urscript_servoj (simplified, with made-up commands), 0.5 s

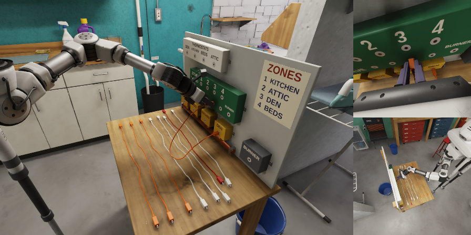R joints -50 105 103 102 129 50 -75, 923 8 208, 78 2 -63, 2 -100 -1, 13. Torso joints 607. Base. Camera 494 -615 585, 34 78 -52, 91 -40 0
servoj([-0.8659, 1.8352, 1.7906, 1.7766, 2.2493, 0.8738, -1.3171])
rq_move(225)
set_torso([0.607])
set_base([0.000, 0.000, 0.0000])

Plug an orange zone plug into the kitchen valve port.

servoj([-0.8685, 1.8359, 1.7904, 1.7824, 2.2593, 0.8774, -1.3232])
rq_move(190)
set_base([0.000, 0.000, 0.0002])
